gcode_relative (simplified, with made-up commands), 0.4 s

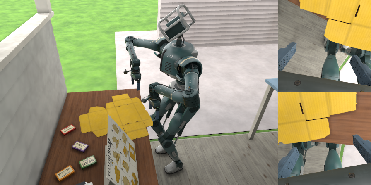R 321 -138 907, 5 8 -100, 9 -99 -7, 110. L 298 233 903, -1 1 -100, 2 -100 -1, 110. Base. Camera 741 1298 1839, -25 -79 -56, -95 30 0

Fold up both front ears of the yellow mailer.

T1 G91 G1 X-9.1 Y-8.3 Z0.4 A-3.6 B2.3 C-3.0 S110.0
